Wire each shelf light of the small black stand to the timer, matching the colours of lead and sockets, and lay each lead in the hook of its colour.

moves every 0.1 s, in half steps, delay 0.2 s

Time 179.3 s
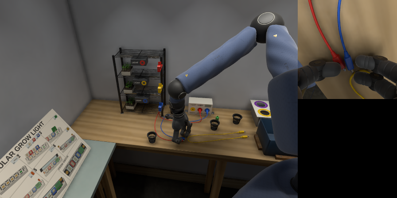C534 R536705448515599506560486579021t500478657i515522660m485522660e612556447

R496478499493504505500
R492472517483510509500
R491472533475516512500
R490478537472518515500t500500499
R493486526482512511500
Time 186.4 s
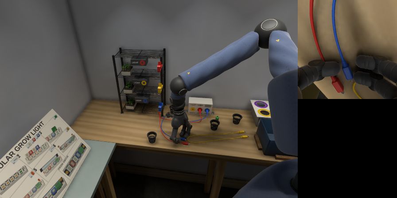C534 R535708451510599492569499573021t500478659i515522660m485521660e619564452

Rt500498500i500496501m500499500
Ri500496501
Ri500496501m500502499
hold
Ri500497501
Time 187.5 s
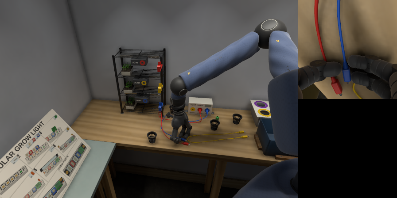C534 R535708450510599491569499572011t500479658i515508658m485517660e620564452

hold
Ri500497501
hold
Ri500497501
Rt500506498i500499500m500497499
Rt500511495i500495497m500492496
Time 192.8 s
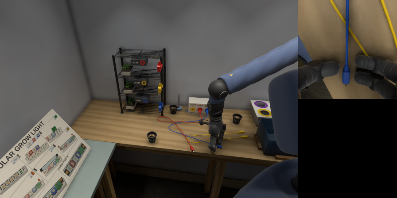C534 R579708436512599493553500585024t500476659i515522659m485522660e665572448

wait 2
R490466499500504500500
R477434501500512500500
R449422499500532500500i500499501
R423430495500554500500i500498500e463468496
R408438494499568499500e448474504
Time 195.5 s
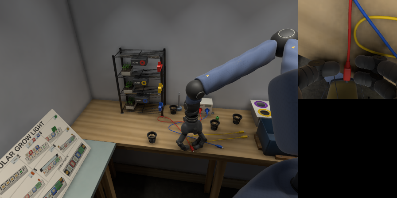C534 R546708433503599487597500523022t500477659i515521659m485522660e641576456

Rt500504500i500497502m500496500
Rt500505500m500495500
Ri500496502m500495500
Rt500504500i500496501m500495500
Rt500503500i500496501m500495500
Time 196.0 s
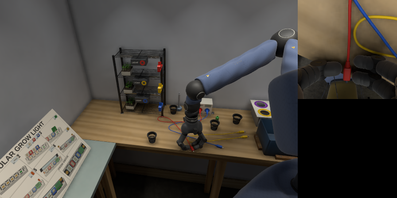C534 R546708433503599487597500523015t500480659i515519659m485518660e641576455

Rt500504500i500496501m500495500
Rt500498500m500500499
Ri500496501m500501499
hold
Ri500496501
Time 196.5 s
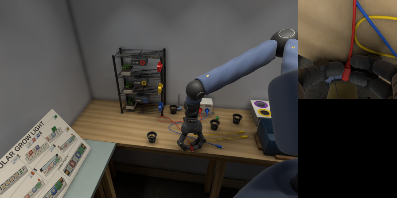C534 R546708433503599487597500523009t500483659i515513659m485515660e641576456

Ri500496501
hold
Rt500502500i500501501
Rt500507497i500498499m500495498
Rt500513494i500493497m500491496
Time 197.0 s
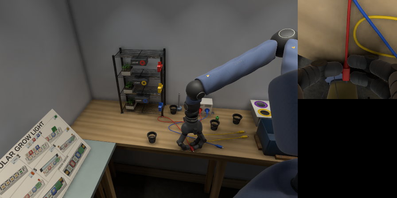C534 R546708433503599487597500523009t500481659i515509659m485515660e641576456

Rt500516491i500490495m500488494
R499496499i500489495m500488494
R500472503500502500500
R496446507500504500500t500513493i500490495m500489495
R482426513500512500500t500510494i500492496m500491496e512464484
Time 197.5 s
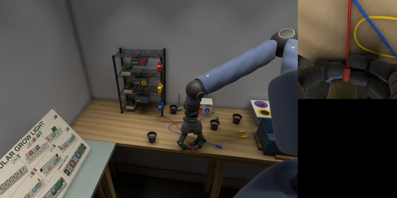C534 R546708433503599487597500523005t500484658i515509659m485514659e641576455

R465420520500520500500e498462485
R449420526500530500500e487466488
R439420531500536500500e480472489
R433420531499540499500t500511494i500491496e473474491
R432424530499542499500t500513493i500490495m500489495e466478493
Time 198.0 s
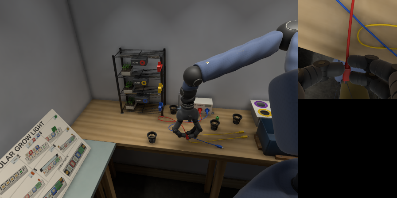C534 R536687440500599487600500502005t500484658i515509659m485514660e640565451

R426432530500544500500t500514492i500489494m500488494e460482496
R422442529501546501500t500515491i500488494m500487494
R416456529500548500500
R413466529500550500500
R405476529501554501500
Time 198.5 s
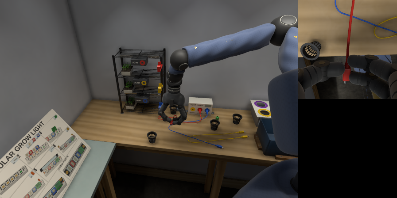C534 R519672448495599487594500466005t500484659i515509659m485514660e631561450

R401486528501556501500
R401496528501556501500e421520506
R401504531501554501500e417522505
R404510534501550501500
R407518536501546501500
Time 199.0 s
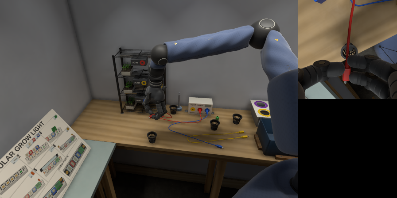C534 R494668456490599490567499425005t500484659i515509660m485514660e612564451

R410528539501542501500
R413536542501540501500
R418544544503536500500
R421548547504532501500
R420552549504532501500
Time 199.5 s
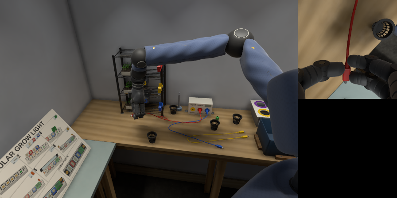C534 R470675467487599494533498405005t500484659i515509660m485514660e590572452

R421552550503532503500e412552489
R424554547501530501500
R431554545503526500500
R445556536504520501500
R461556527504512501500
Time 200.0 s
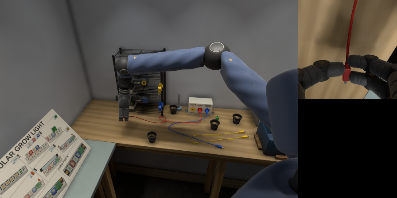C534 R449690482487599498503499400004t500484659i515509660m485514660e563587448

R478558521503506503500
R488558513
R496546507
R500536500t500512493i500490495m500489495
R500516497t500511494i500491496m500490496
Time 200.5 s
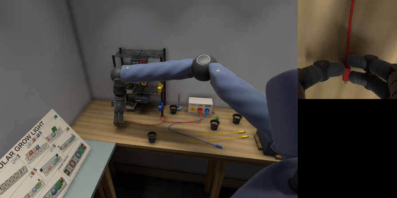C534 R443704487486599500496499400004t500484659i515509660m485514660e556597447

hold
R500498497m500490495
hold
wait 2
R500498500
hold
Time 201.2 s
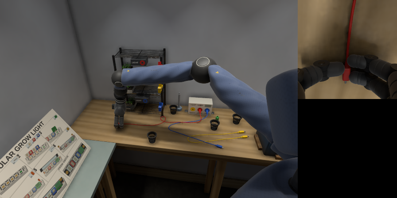C534 R443708487486599501497500400005t500484659i515509660m485514661e556600448

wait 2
R500498497t500510494i500493496m500492495
Rt500503496i500501498m500498497
Rt500496500i500510500m500505499
Rt500493501i500512500m500508500
Rt500492501i500512501m500508500
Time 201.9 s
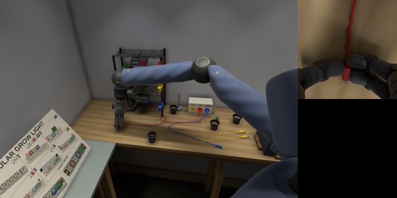C534 R443708487486599501497500400005t500484659i515509660m485514660e556600448

Rt500495500i500506500m500505500
Rt500499499i500502500m500501500
hold
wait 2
R507464493500498500500
R518432484500490500500
